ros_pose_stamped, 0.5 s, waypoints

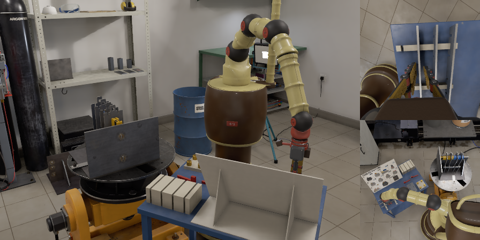R 612 309 689, 0 -1 -100, 97 -23 1, 22. Base. Camera 1953 131 1439, -91 -22 -34, -23 97 -1
pose: {position: {x: 0.6116, y: 0.3091, z: 0.6888}, orientation: {x: 0.785, y: 0.619, z: 0.000, w: 0.004}}
gripper: {position: 0.0220}
base: {forward: 0.0000, left: 0.0000, turn_left: 0.000}

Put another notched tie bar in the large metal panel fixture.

pose: {position: {x: 0.6115, y: 0.3092, z: 0.6883}, orientation: {x: 0.785, y: 0.619, z: -0.001, w: 0.004}}
gripper: {position: 0.0000}
base: {forward: 0.0000, left: -0.0002, turn_left: 0.000}
